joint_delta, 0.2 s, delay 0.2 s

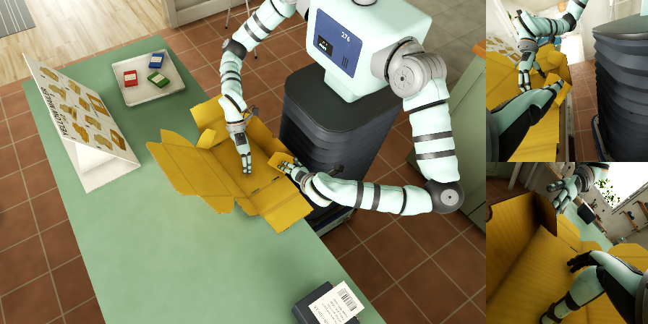R joints 40 27 -51 100 70 -71 8, 410 12 834, 2 2 -100, 30 95 3, 81, tips 12 -11 103, 18 90 104, 2 84 106. L joints 17 58 -34 115 115 -79 -2, 289 185 851, -45 -12 -88, -35 93 5, 24, tips 47 -87 62, 22 -120 82, 4 -128 88. Torso joints 286. Base. Camera 746 567 1775, -29 -48 -83, -85 52 -1

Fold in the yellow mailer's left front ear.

R506494491488508488502500t500501500i500500500m506508500 L474523520492526523499501t499500500i501500500m500498498
